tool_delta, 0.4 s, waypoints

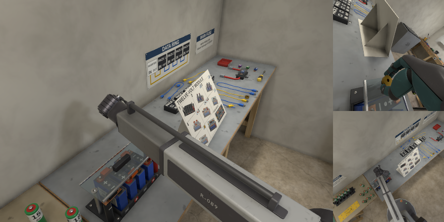R -94 608 692, 1 100 0, 97 -1 26, 25, tips 16 26 122, 23 66 123, 7 67 123, -8 28 64, -17 31 56. Base. Camera 762, 0 55 83, 100 0 0

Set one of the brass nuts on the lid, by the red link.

R500498500501500412508t499496499i500504500m500504500r500500501l500500501 B500500500
